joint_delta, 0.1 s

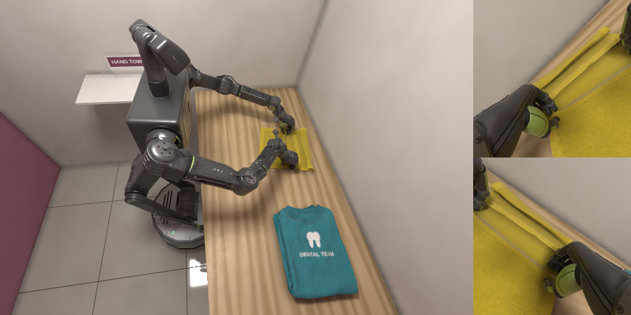R joints 63 5 -87 62 29 -58 73, 600 31 17, 3 5 -100, 100 1 3, 22, tips 15 28 124, 21 66 125, 4 65 125, -13 64 121, -28 66 109. L joints 45 35 -50 68 46 -47 16, 625 256 16, 3 -5 -100, -99 16 -4, 10, tips 16 -36 123, 21 -61 125, 4 -61 124, -12 -59 121, -27 -60 109. Torso joints 462. Base. Camera 233 -625 1020, 7 56 -82, 100 -2 7

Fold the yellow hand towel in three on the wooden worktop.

R495498497494498505501483t501516496i499491498m500496499r500496500l500496500 L497498498493500504497501t500502501i500500500m500501500r500501500l500501500 B500500500
